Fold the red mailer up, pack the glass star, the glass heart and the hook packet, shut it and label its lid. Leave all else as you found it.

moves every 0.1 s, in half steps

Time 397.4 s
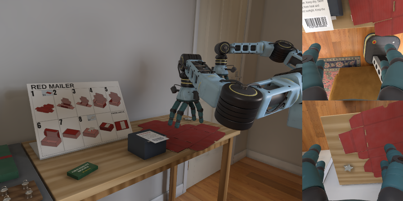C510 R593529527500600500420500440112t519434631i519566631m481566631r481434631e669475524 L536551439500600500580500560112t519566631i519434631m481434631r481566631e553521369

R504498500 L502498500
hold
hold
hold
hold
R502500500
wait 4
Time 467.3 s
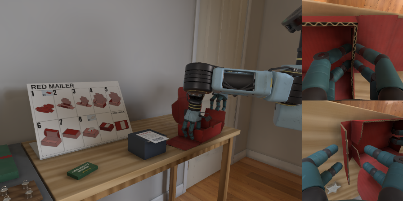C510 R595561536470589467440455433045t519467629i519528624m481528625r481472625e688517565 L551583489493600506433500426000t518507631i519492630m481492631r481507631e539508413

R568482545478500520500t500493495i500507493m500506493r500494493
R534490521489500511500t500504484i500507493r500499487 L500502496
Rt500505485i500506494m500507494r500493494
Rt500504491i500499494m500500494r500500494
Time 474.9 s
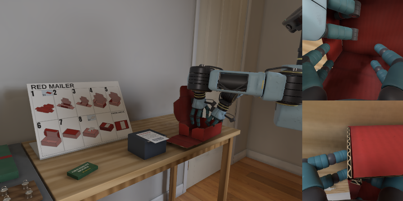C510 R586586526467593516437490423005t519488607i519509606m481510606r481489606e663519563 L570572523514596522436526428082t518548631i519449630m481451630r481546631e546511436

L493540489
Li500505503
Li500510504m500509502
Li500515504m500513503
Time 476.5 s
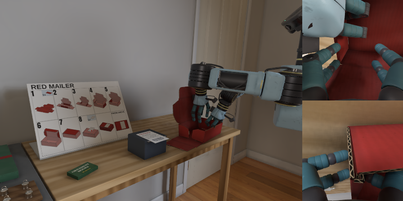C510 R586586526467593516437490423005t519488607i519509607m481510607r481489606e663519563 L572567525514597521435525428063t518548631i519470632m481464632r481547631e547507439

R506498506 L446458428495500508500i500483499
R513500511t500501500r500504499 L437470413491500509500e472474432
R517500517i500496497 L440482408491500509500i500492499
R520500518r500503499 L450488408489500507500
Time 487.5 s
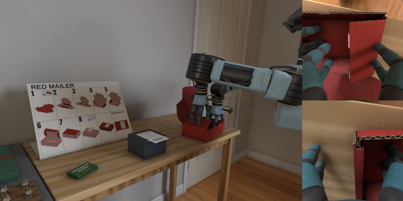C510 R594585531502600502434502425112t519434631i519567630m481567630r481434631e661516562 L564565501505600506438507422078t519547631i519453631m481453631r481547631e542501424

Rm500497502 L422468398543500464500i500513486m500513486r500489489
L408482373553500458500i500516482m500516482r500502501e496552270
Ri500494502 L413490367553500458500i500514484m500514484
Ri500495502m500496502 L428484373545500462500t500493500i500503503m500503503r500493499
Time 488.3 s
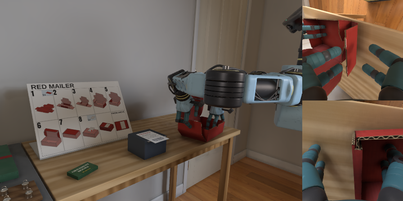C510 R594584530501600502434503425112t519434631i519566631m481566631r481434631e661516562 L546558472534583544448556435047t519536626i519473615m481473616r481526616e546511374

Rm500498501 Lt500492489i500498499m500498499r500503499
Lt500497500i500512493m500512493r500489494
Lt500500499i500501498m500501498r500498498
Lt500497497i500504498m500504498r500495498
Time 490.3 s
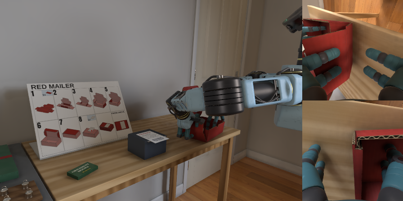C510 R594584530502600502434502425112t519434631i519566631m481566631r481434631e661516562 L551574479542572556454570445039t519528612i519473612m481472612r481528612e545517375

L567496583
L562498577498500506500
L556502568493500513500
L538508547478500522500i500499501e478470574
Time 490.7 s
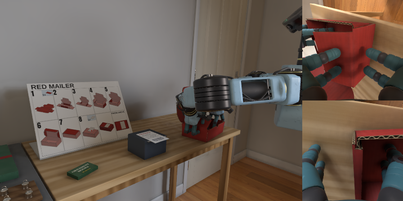C510 R594584530502600502434502425112t519434631i519566631m481566631r481434631e661516562 L560573491540574554452567444038t519528612i519474611m481472612r481528612e541517385

L522518526465498533500i500499500
L507528507449496542500t500497499i500504499m500504499r500496499
Ri500496502 L500536498442494551500i500506498m500506498r500495498
L496540496450494552500t500497499i500505498r500495498
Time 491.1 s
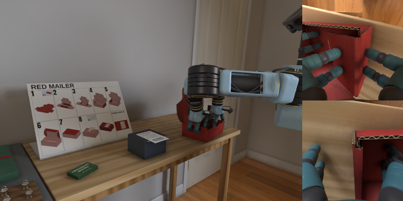C510 R594584530502600502434502425112t519434631i519566631m481566631r481434631e661516562 L562578492520592532441538429034t519526611i519475610m481476611r481525611e539510399

Rm500498501 L494540496464494551500
L490538495482494546500
L489534493493496543500t500497497i500504498m500502497r500497497
L489526493505496536500m500502497r500497497e504490524
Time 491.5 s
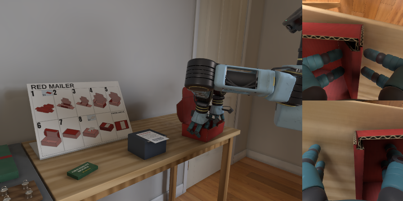C510 R594585531502600502434502425112t519434631i519567631m481567631r481434631e661516562 L560584491495598522437514424029t519524610i519478608m481479609r481522609e539506410

L491518493511498531500e503490512
L492510495514498527500t500496498i500506499m500504498r500496498
Ri500494502 L494506496514500523500m500504498r500496498
L496504498511500515500t500496499i500506499m500505499r500495499
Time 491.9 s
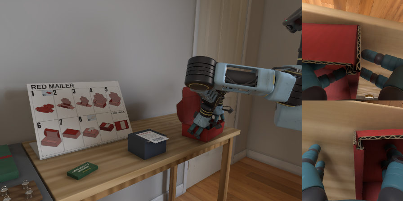C510 R594585531502600502434502425112t519434631i519567631m481567631r481434631e661516562 L559586491482594527436509424022t519520608i519482607m481482607r481519607e539505412

L498506498t500497499i500506499m500505499r500495499
Lt500496499i500506499m500505499r500495499
Rm500496501 Lt500496499i500507498m500505498r500495498
Lr500495498
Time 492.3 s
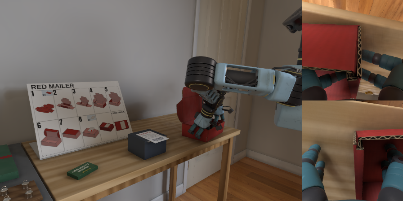C510 R594585531501600502434502425112t519434631i519567631m481567631r481434631e661516562 L559586491478593530436510424015t519516607i519485606m481486606r481515607e539505411

Rm500496502 Lt500497499i500508497m500504498r500495497
Ri500493502 Lm500504498r500494497
Lt500497498i500508496m500505497
Li500508496r500493496
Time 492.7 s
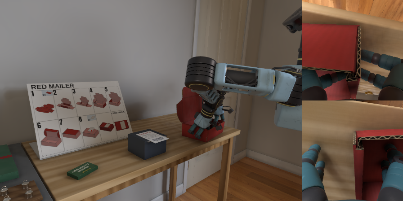C510 R594585531501600502434502425112t519434631i519566631m481567631r481434631e661516562 L559586491478593530436510424013t519515607i519486606m481487606r481514606e539505411

Lt500497498i500509496m500505497
Rm500496502 Lt500497498m500505497r500493496
Ri500494503 Lt500496497i500508496m500505497r500493495
Lm500505497r500492495
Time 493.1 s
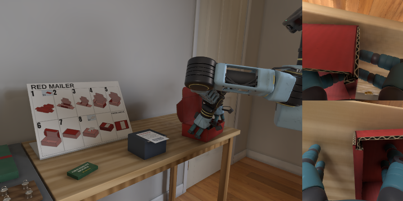C510 R594584530501600502434502425112t519434631i519566631m481566631r481434631e661516562 L558586491478593530436509424008t519514606i519489605m481489605r481513605e539505411

Lt500496497
hold
Rm500496501 Lt500493496i500509496m500508496r500489494
Lt500493496m500509496
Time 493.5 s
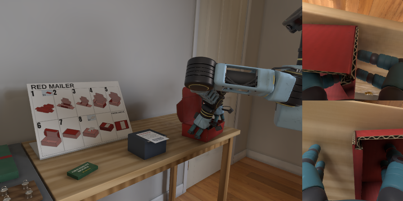C510 R594584530501600502434502425112t519434631i519566631m481566631r481434631e661516562 L558586491478593530436510424004t519512606i519491605m481491604r481511605e539505411

R502488498506496494500
R500448496506492494500 Li500508496m500507496
R496408494504492496500m500497501 Lt500495497i500507496m500506496r500492495
R490380495502494500500t500502500i500498499m500498499r500503500e492446497 Lt500496498i500506497m500505497r500493496
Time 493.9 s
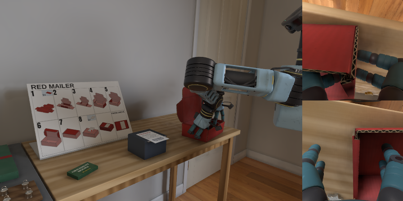C510 R594576530503600503437504422111t519434631i519561633m481563632r481434631e660514562 L558586491478593530435510424004t519512606i519492605m481491605r481511606e539505411

R465392483t500506500i500499498m500497499r500505500 Li500505498r500493497
R429418464500498500500t500508500i500498498m500495499r500508500 Lt500497498m500504498r500494497
R397446444494500504500t500512500i500492498m500490499r500512500 Lt500497498i500504498
R382462433487500513500t500504501i500496501m500495501r500506502
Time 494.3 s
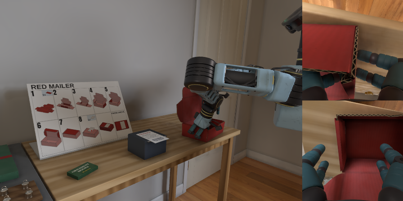C510 R585563526502600502438503422100t519442631i519558631m481558631r481442631e652507559 L558586491478593530435509424005t519512606i519491606m481491606r481511606e539505411

R382478425480500522500t500501500i500500499m500500499r500501500 Lm500503498
R385494421476500528500t500505500i500496500m500496500r500504500e437518461 Li500504498r500495497
R393516418476498530500t500504499i500497499m500497499r500506499e441526461 Lt500498499
R401538416478500528500t500504500i500496500m500495500r500503499e447532460
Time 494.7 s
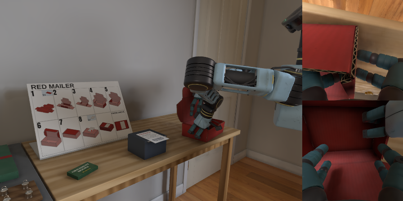C510 R563562511489599489439485422089t519448631i519553631m481552631r481448631e640509551 L558586491478593530435510424005t519512606i519491606m481490606r481511606e539505411

R429548436484500521500t500504500i500496500m500495500r500503500
R463550465t500503500m500497500r500502500
R493544493t500512501i500482501m500483501r500517501
R509542511t500501500i500499500m500499500r500501500 L500504500
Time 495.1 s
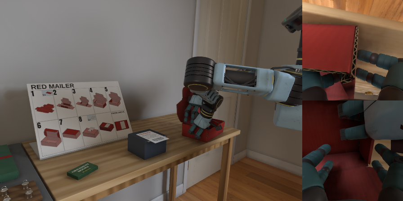C510 R557570505483597484440477424074t519455632i519545632m481544632r481456632e635514548 L558586491478593530435510424005t519512607i519491606m481490606r481511606e539505411

R515540517i500500499m500501500r500500499 L500506500
R516538519i500505499 L500508500
R513538515
R511538511r500499500 L500508500
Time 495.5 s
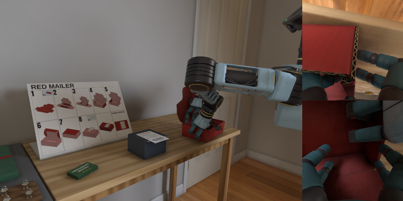C510 R558573507480596482440474424087t519452631i519555629m481552630r481452631e638517550 L558586491478593530435510424005t519512606i519491606m481490606r481511606e539505411

R509536507i500493502
Ri500489503m500493501 L500508500i500504498
Ri500485503m500490502
Ri500482504m500488502
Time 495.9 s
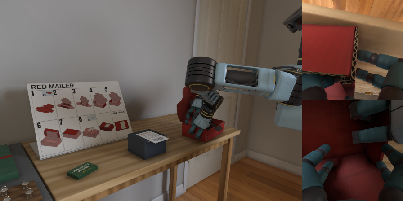C510 R559574508478595480441471425092t519452631i519560628m481556629r481452631e640518552 L558586491478593530435510424005t519512606i519491606m481490606r481511605e539505411

Ri500479504m500486503
Ri500477504m500485503
R500524498i500475504m500483503
R493516489i500474504m500482503
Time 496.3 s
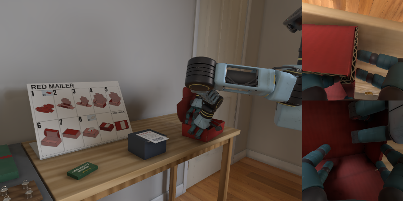C510 R559574508478595479441470425089t519452631i519557629m481554630r481452631e640518552 L558586491478593530435510424005t519512606i519491606m481490606r481511605e539505411

R484506481i500472504m500482503
R482494477i500473503m500482502
R484484479i500476502 Li500503498m500503498r500497499
R489476483 Lt500499500i500501500m500501500r500499500
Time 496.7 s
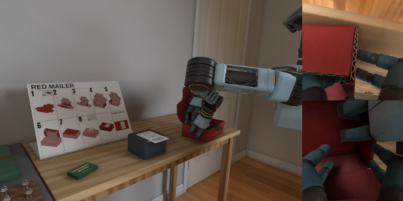C510 R556571505480596481440473424071t519452631i519539632m481538632r481452631e636517549 L558586491479593530435510424005t519512606i519491606m481490606r481511605e539505411

R495466492i500487500m500497500 L500506500498500500500t500502500i500498500m500498500r500502500
R509456509i500493500m500505500e502470504 L498502500496500498500t500504500i500496500m500496500r500504500
R528450530504500498500i500508499m500510499 L498492498490500495500t500502500i500499500m500499500r500501500
R553454556508500495500i500516499m500511499 L500476496479498490500t500502500i500498500m500498500r500503500
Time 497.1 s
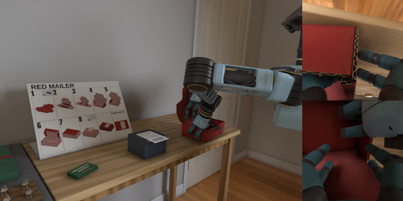C510 R558565507482597484440476424065t519452631i519533632m481542632r481452631e636513549 L558586490480594527435508424011t519515606i519488606m481487606r481513605e539505412

R574464574510500495500i500517499 L503464492469496484500t500508501i500490501m500491501r500508501
R591480583510500495500 L505462488460496481500t500519511i500478511m500479511r500521512
R601494582i500506499e597492556 L507466485456496479500t500510506i500490503m500490503r500509504e504488524
R607502578 L505480486460498481500t500514509i500483510m500483510r500517511e509490539
